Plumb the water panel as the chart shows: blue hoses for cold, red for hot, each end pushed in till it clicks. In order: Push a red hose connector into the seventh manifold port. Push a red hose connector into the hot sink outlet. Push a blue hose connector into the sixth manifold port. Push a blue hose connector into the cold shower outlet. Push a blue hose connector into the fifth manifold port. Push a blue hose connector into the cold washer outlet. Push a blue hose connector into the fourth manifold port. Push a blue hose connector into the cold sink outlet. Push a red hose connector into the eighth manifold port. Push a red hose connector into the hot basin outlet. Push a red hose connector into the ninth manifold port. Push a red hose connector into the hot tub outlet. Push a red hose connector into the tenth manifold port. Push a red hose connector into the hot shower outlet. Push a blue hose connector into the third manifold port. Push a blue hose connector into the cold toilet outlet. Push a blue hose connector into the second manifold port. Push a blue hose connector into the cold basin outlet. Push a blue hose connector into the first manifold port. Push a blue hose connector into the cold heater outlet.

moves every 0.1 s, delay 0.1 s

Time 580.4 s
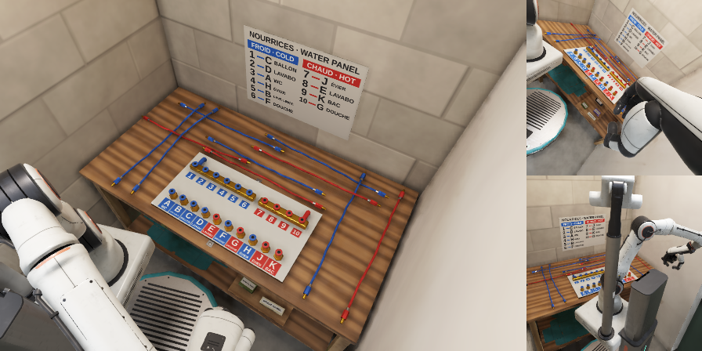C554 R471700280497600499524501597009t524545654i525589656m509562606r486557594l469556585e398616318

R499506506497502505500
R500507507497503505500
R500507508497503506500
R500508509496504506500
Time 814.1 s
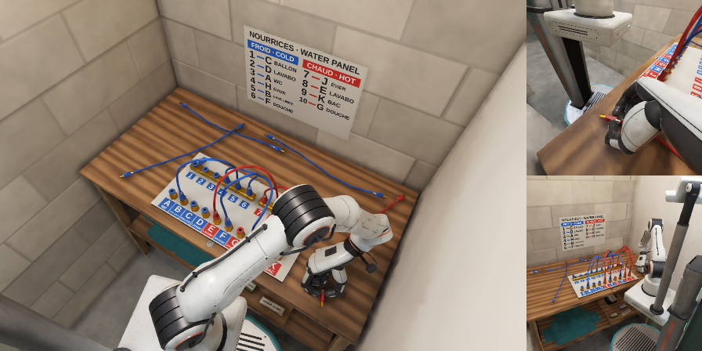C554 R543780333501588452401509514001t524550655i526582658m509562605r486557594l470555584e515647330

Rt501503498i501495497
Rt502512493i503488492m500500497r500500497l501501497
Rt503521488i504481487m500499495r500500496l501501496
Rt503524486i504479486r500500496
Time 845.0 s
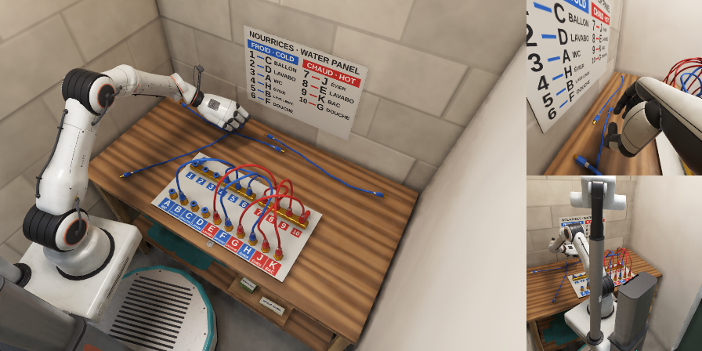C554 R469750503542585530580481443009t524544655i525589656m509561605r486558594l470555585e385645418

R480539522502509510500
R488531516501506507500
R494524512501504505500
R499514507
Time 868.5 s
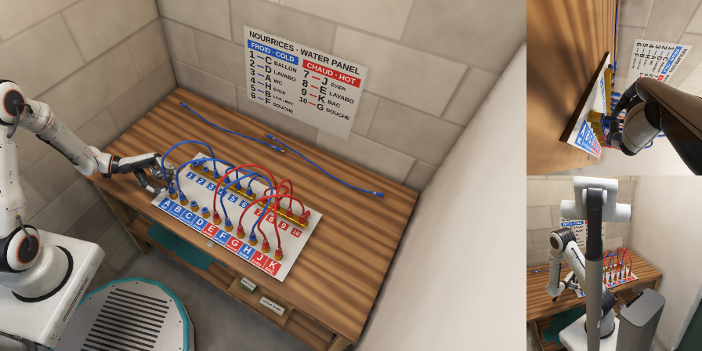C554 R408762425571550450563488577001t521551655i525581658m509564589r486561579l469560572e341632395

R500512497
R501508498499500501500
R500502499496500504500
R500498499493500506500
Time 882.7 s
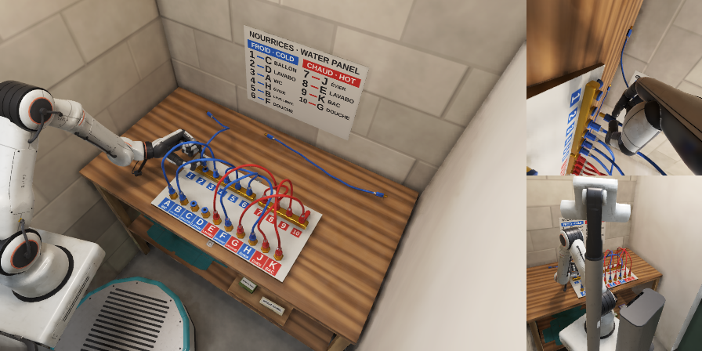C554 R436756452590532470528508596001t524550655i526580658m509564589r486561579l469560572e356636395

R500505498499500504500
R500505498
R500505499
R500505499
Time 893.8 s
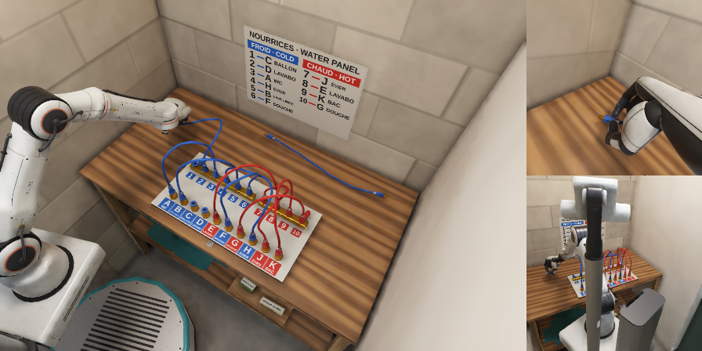C554 R392754498473595516513488598002t523549656i526580657m509564589r486560580l469560572e369635389

R472462454505478490500
R477461450506477488500
R481462447507477487500
R488465446507478486500
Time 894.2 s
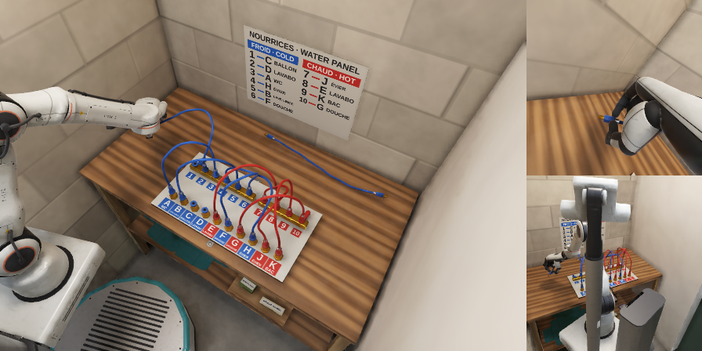C554 R381737477486597520479478595002t523549656i526580657m509564589r486560580l469560572e358620370

R494467444507478485500
R500472441507478484500
R505477439506478484500
R509484440504479485500
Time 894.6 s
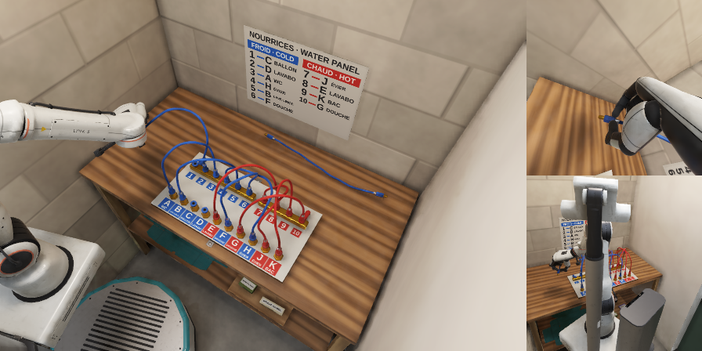C554 R381724453503595532445475579002t523549656i526580657m509564589r486560580l469560572e347611349

R512490440503480485500
R516495439502481485500
R518500440502482486500
R522507442502483486500
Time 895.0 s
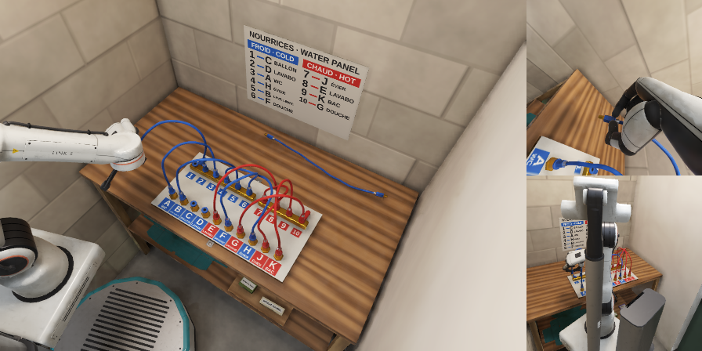C554 R388719427514589543420485558002t523549656i526580657m509564589r486560580l469560572e337609337

R526513444503485487500
R531518451504488487500
R537522461506491487500
R543527474509496488500
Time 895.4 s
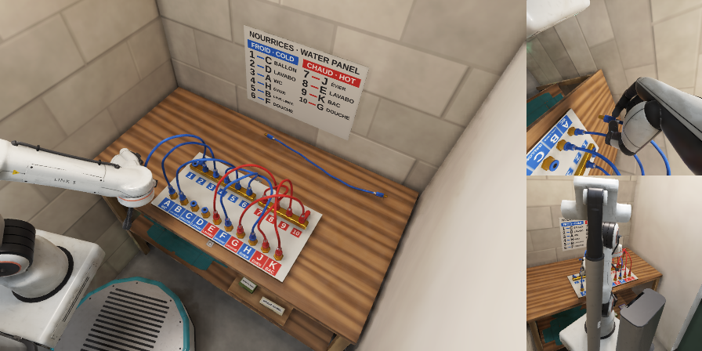C554 R400724406522580556408497539002t523549656i526580657m509564589r486560580l469560572e338609337

R548531486511502488500
R550533498511509490500
R550534505512516492500t505526484i505478487r500501500
R545532508511519495500
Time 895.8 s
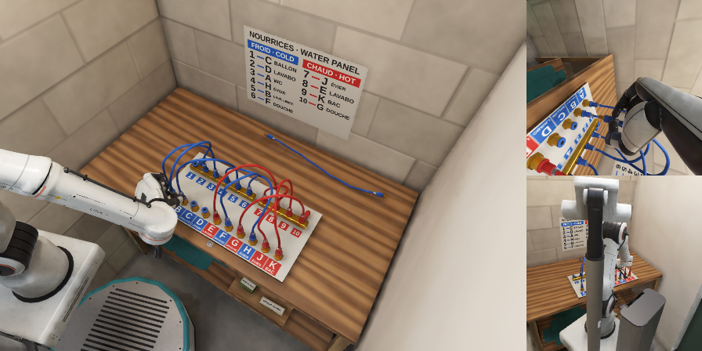C554 R422737403536564568411503545002t523549656i526580657m509564589r486560580l469560572e360613339

R539531508510520497500
R529526506508517499500
R519521504505512500500
R511514503502507500500
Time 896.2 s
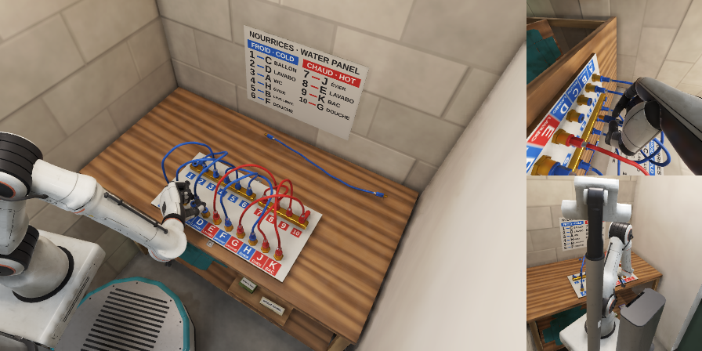C554 R438749406554554565424496565002t524549656i526580658m509564589r486561580l469560572e379621339

R505508502
R501503501500501499500
hold
hold
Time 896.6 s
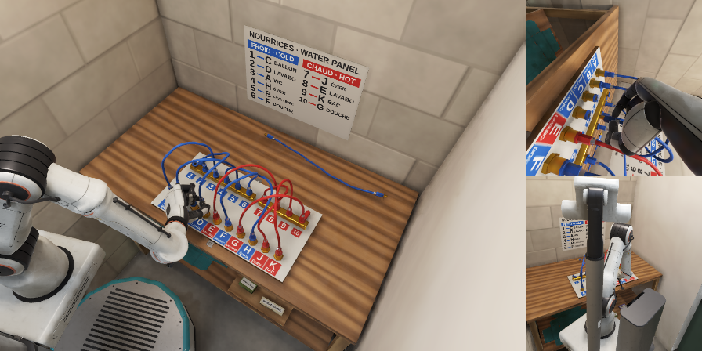C554 R441752407556553564427495568002t524549656i526580658m509564589r486561580l469560572e384624340

hold
hold
hold
R500500501
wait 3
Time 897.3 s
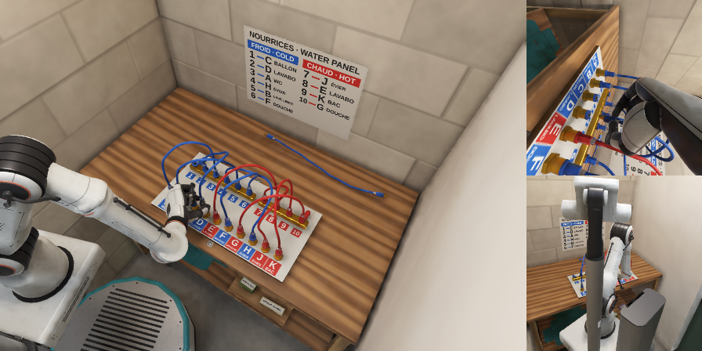C554 R441752407557553563427496568002t524549656i526580658m509564589r486561580l469560572e384624340

R500503499
R500507499
R500510499499500499500
R500512499
R500512499
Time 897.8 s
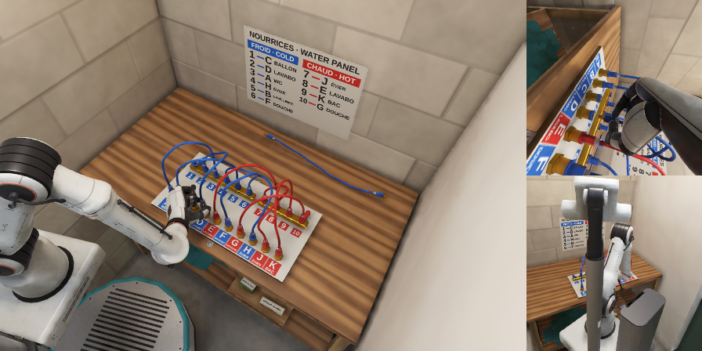C554 R441755407557553563427496568002t524549656i526580658m509564589r486561580l469560572e386626341

R499510500
R499506500
R499504500
hold
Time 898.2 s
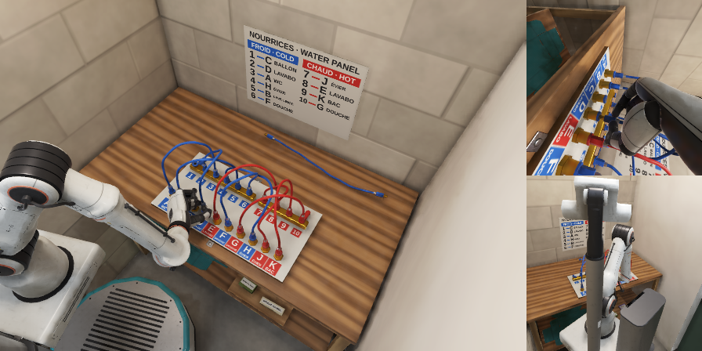C554 R442760406557552563427497568001t524550655i526580658m509564589r486561580l469560572e389628341

hold
hold
R499504500501500501500
R500507500502500503500
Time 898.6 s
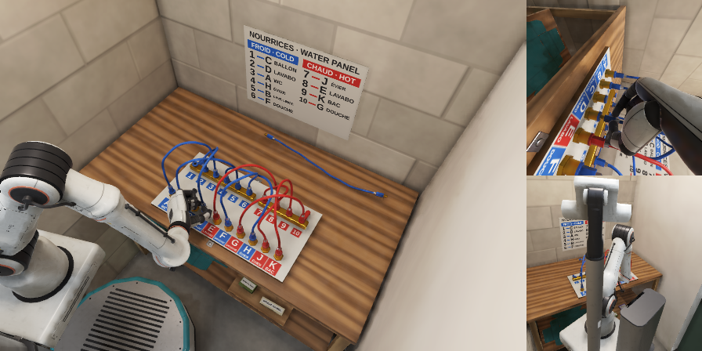C554 R442760406557553563427497568001t524550655i526580658m509564589r486561580l469560572e390628341

R500509500504500505500
R500510500506500506500
R500512500505501506500
R500514501503501504500t505524487i505476484
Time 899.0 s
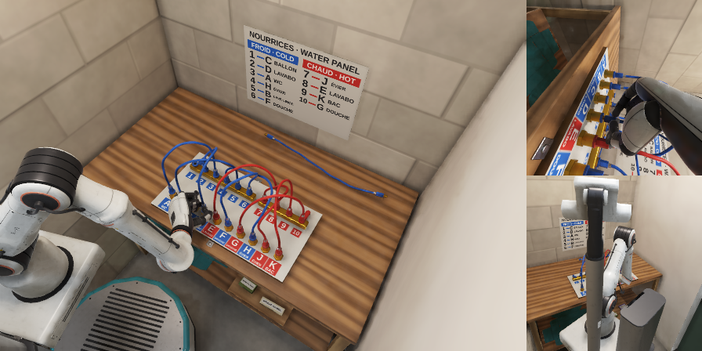C554 R442762406554552566427489568001t522550655i525581658m509564589r486561580l469560572e395632340

hold
R499508502499500500500
R498504502496500497500
R498499502494500494500
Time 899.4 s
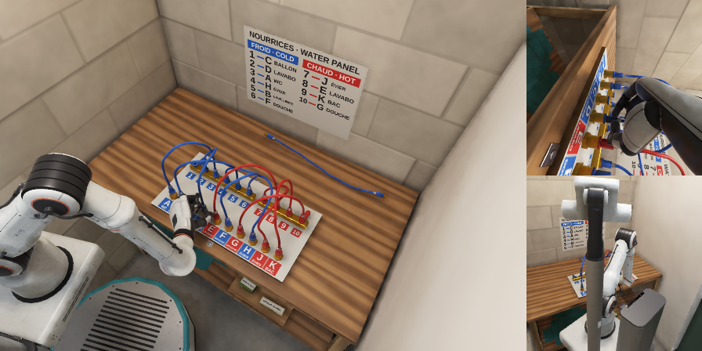C554 R442763406553552567428485568001t520551654i526581658m509564589r486561580l469560572e397635340

R498499502495500495500
hold
hold
Rt505518491i503481489
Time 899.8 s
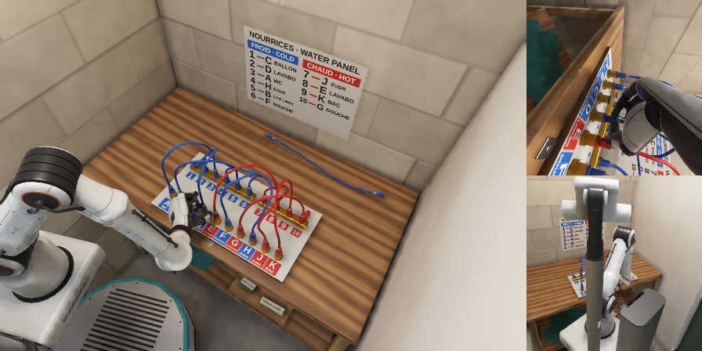C554 R442763406556553564428493569001t521551654i527581658m509564589r486561580l469560572e393632341

R499501501t502506498i501493497
R499501501t501500500i501500500
R498501500t501499500i501502500
R497500499t500498500i500503500
R496496497t500497500i499504500
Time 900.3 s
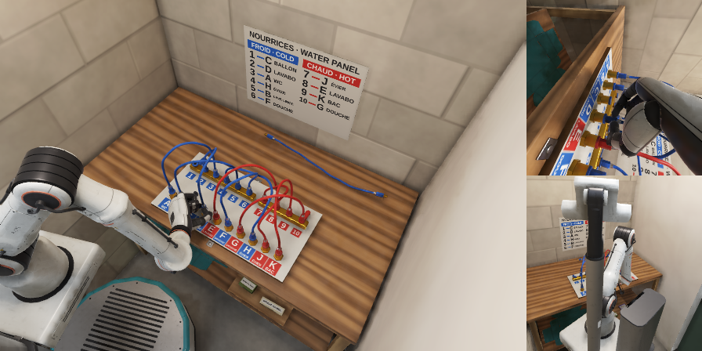C554 R441764406556553564428493569003t521549655i527582658m509564589r486561580l469560572e394632341

R493489493t500494500i499507500m500499502r500499502l500499502
R490484489500499501500t502496500i499506499m500499508r500498506l500500504
R487475486500498502500t502498500i499503499m500499508r500498505l500498505
R487467484499497504500t502500500m500500509r500498509l501497508
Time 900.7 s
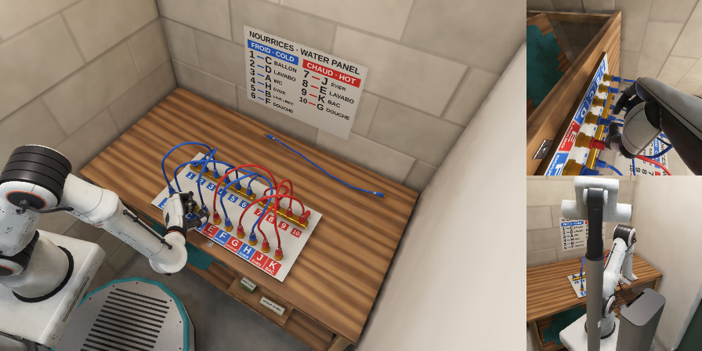C554 R438758402555553565427493568011t522544655i526589658m509563595r486559584l468559575e390628339

R487456484498496505500m500499507
R490449488497495506500t501501500m500498506r500499506l502498504
R494443496495495508500i500499499m500499504r500500503l501500502
R498441504494495509500r500500502l501500502
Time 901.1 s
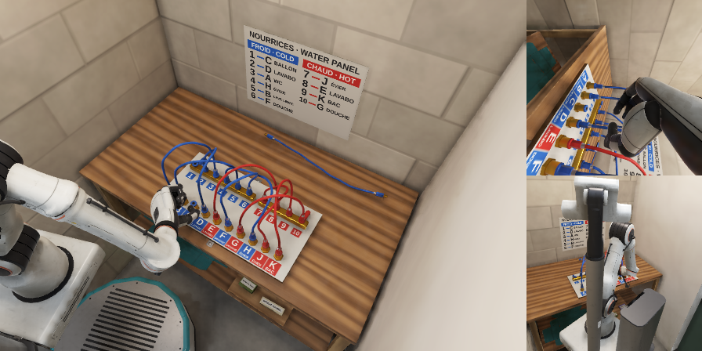C554 R432739396546560566424489564009t524545655i525589657m509561603r486557592l470555583e373618335

R501443514493497508500
R503444523491499509500
R504446532490501510500
R505454537491503511500
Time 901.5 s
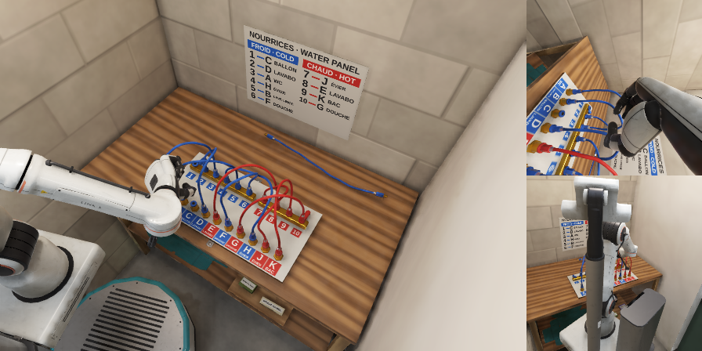C554 R432715403536574557424488563009t524545655i525588656m509561605r486557594l470556584e354611337

R505463539492505511500
R505473535493506510500m500500501
R504483527495506508500
R503492518498505505500
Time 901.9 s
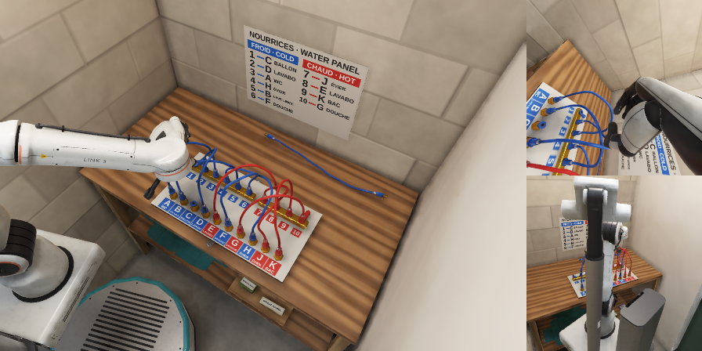C554 R434701418527586543431486571009t524545655i525588656m509561605r486557594l470556584e351611340

R501497509500502502500
hold
R499499500501500500500
hold
